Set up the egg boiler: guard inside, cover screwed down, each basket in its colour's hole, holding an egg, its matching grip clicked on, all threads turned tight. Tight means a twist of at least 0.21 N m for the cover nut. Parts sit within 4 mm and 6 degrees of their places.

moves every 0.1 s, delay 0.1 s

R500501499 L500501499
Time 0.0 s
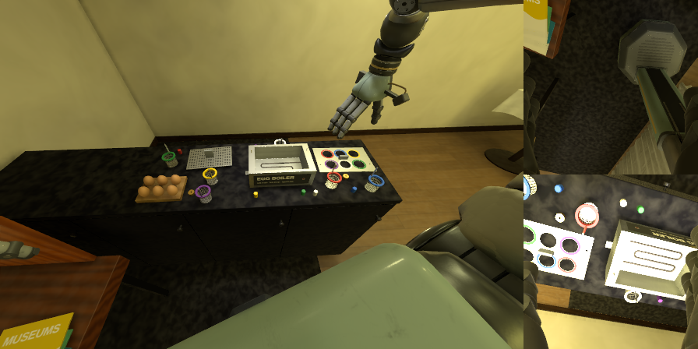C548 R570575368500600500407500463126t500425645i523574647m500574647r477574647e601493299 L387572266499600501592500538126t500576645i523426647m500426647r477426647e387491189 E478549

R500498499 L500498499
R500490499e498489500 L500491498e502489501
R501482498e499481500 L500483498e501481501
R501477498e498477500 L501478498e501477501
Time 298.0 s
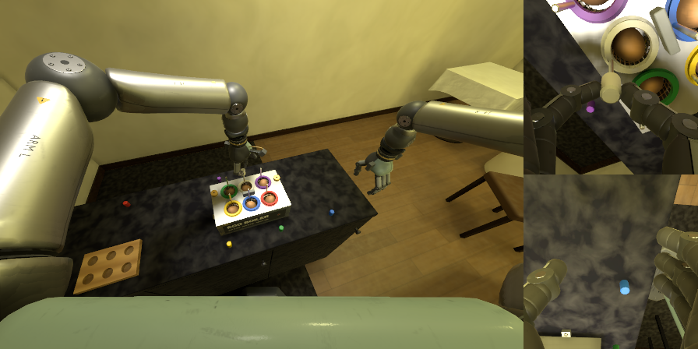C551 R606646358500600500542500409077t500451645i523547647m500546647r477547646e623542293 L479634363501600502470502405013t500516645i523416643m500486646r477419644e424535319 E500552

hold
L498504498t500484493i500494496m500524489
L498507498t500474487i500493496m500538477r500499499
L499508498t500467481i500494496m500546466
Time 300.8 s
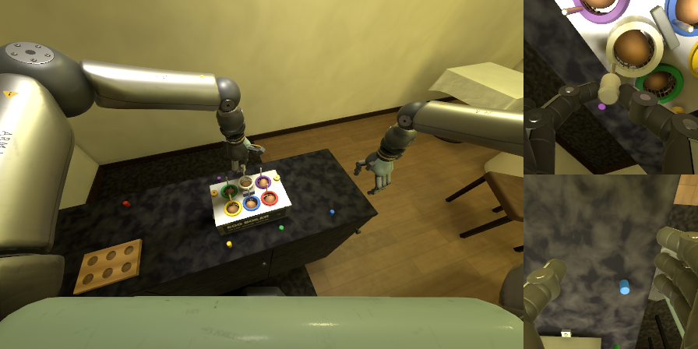C551 R606645358500600500542500409077t500451645i523547647m500546647r477547646e623542293 L480627363506599509464511407011t500514643i523419644m500485645r477423645e418530316 E500552

hold
L499500499
hold
hold
L498497499499499500500
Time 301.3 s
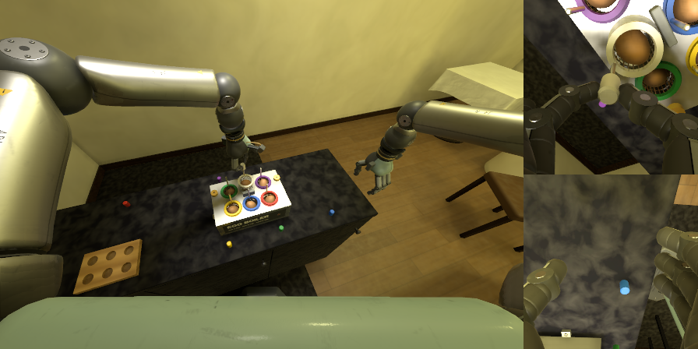C551 R606645358500600500542500409077t500451645i523547647m500546647r477547646e623542293 L480626363505599509464510407011t500514643i523419644m500485645r477423645e418530316 E500552

L497494499498498500500
L498494499
L499495499
L499496499
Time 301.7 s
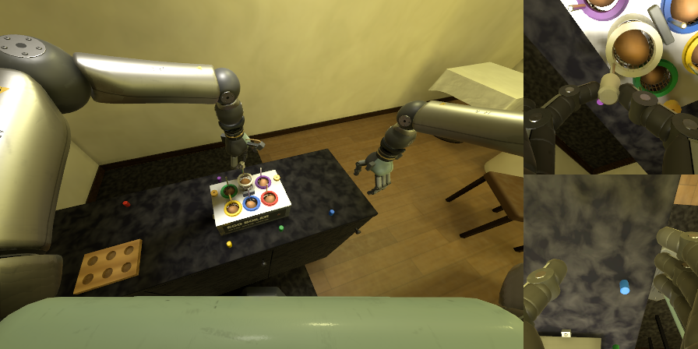C551 R606645358500600500542500409077t500451645i523547647m500546647r477547646e623542293 L479623363505600507466509406011t500514643i523419644m500485645r477423645e419528316 E500552

hold
hold
L499501498
hold
hold
L499501498
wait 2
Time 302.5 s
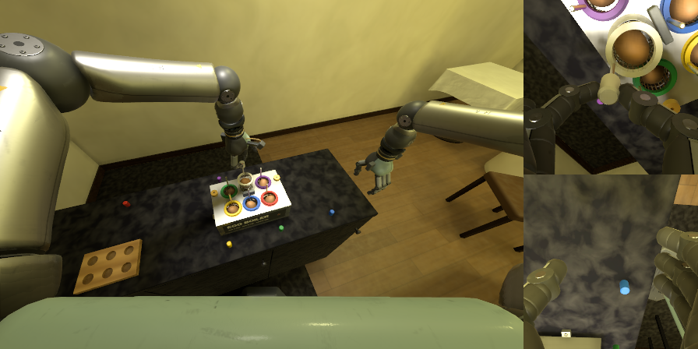C551 R606645358500600500542500409077t500451645i523547647m500546647r477547646e623542293 L479623363505600507466509407011t500514643i523419644m500485645r477423645e419528316 E500552

hold
L501496499500511500500e506492499
L504492500500525500500e509486498
L508489500500538500500
L510488498500548500500
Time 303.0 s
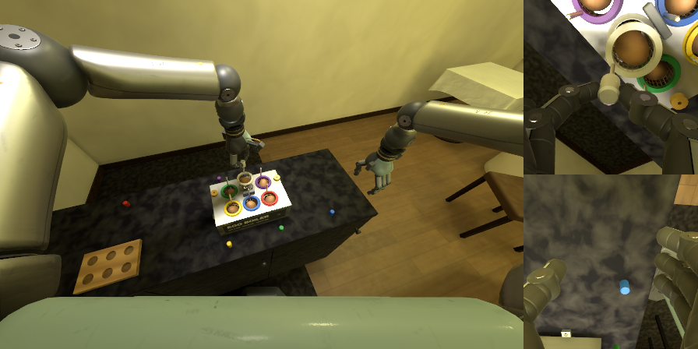C551 R606645358500600500542500409077t500451645i523547647m500546647r477547646e623542293 L481621364507600506442508419011t500514643i523419644m500485645r477423645e422524315 E500552

L510488496500551499500
L510488494500552499500e518482496
L508488492500553500500e521479495
L506488490500553500500e521480494
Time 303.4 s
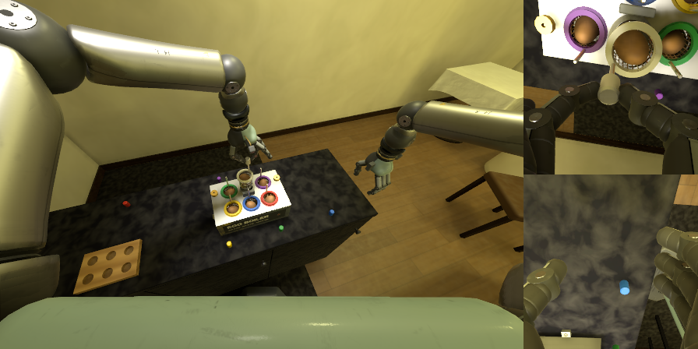C551 R606645358500600500542500409077t500451645i523547647m500546647r477547646e623542293 L486615362509600499402509483011t500514643i523419644m500485645r477423645e428516313 E500552

L505488488499553500500e520480493
L502489487499552500500
L500488487500552499500e515486494
L498489487500553499500e512487493
